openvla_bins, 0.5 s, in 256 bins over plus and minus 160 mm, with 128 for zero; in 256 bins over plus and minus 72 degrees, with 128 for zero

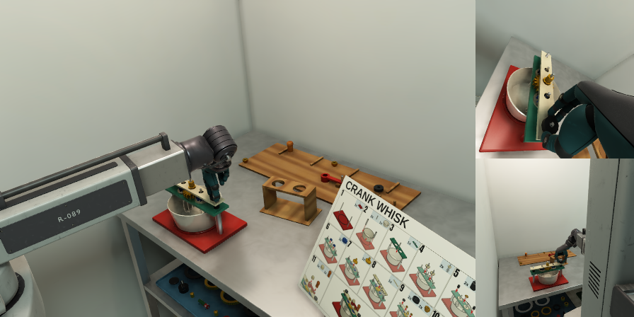R -65 98 1311, 12 88 46, -27 -42 86, 26, tips 15 26 122, 23 68 123, 6 66 123, -8 31 78, -18 32 70. Base. Camera 1701, -11 -88 -47

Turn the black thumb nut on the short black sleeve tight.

128 128 129 136 189 161 61 128 128 128 128 120 128 128 130 128 128 128 128 128 128 128 128 128 128
